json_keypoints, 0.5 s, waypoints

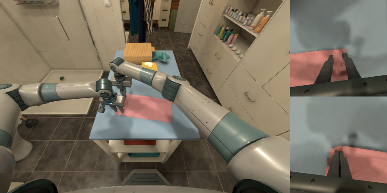R 648 151 20, -3 0 -100, -10 -99 0, 2. L 533 172 16, 17 -6 -98, 15 99 -4, 33. Base. Head 0 50. Camera 133 2 639, 64 0 -77, 0 -100 0
{"right": {"points": [652.1, 151.2, 139.6, 649.3, 162.5, 19.6, 647.0, 140.3, 19.7]}, "left": {"points": [512.9, 179.9, 134.1, 536.9, 198.4, 15.1, 528.9, 146.3, 17.1]}, "base": [0.0, 0.0, 0.000], "head": [0.000, 0.872]}

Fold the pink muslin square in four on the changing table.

{"right": {"points": [652.3, 151.2, 139.1, 649.6, 163.1, 19.2, 647.1, 139.7, 19.2]}, "left": {"points": [513.2, 179.4, 130.9, 536.8, 194.2, 11.8, 529.2, 147.5, 13.9]}, "base": [-0.2, 0.0, 0.000], "head": [-0.002, 0.871]}
